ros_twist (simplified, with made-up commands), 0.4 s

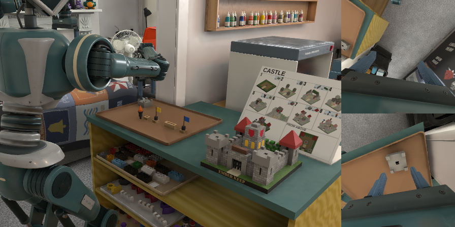R 593 -137 879, -1 -1 -100, 88 -47 -1, 63. L 478 233 1102, 0 0 -100, 0 100 0, 110. Base. Camera -820 -830 1322, 88 35 -33, 38 -93 2

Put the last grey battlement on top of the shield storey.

right_twist: {linear: {x: 0.013, y: 0.026, z: -0.040}, angular: {x: 0.01, y: -0.01, z: -0.01}}
right_gripper: {position: 0.063}
left_twist: {linear: {x: 0.000, y: 0.000, z: 0.000}, angular: {x: 0.00, y: 0.00, z: 0.00}}
left_gripper: {position: 0.110}
cmd_vel: {linear: {x: 0.000, y: 0.000}, angular: {z: 0.000}}
